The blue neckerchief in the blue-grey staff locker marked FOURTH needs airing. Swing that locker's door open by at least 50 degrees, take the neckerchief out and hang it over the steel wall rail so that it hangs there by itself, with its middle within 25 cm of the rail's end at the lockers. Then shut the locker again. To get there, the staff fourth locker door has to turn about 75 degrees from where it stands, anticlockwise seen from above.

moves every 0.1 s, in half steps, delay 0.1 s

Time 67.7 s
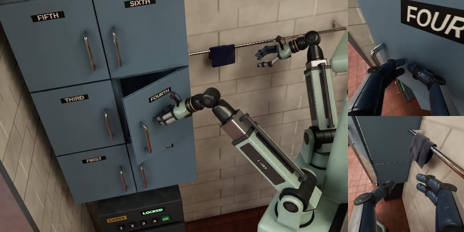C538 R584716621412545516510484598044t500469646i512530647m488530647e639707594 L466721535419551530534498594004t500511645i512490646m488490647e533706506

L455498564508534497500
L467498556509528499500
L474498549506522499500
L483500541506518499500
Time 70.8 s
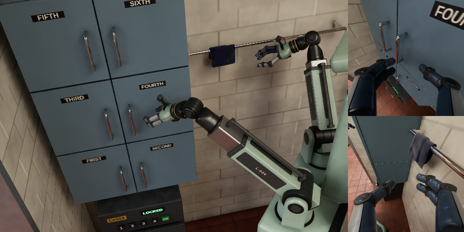C538 R584717621412545516510484598044t500469646i512530647m488530647e639707594 L460720536433550555559491580047t500534646i512470646m488470647e519705496

hold
L501500497
L500498500
hold
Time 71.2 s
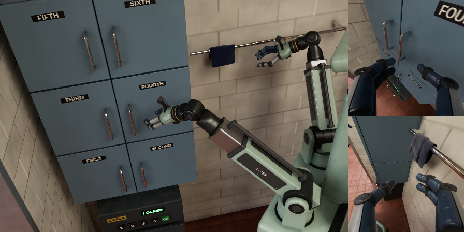C538 R584716621412545516510484598044t500469646i512530647m488530647e639707594 L461721533433551554559491580045t500532645i512470646m488470647e520705493

hold
hold
hold
L498500501
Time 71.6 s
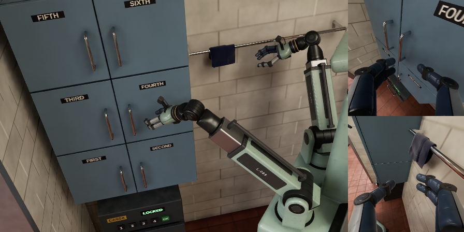C538 R584716621412545516510484598044t500469646i512530647m488530647e639707594 L461721533433551554559491580045t500532645i512470646m488470647e520705493

hold
hold
hold
hold
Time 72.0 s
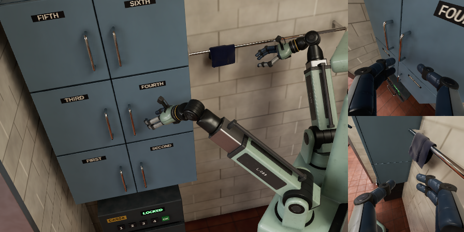C538 R584717621412545516510484598044t500469646i512530647m488530647e639707594 L461721533433551554559491580045t500532645i512470646m488470647e520705493

done
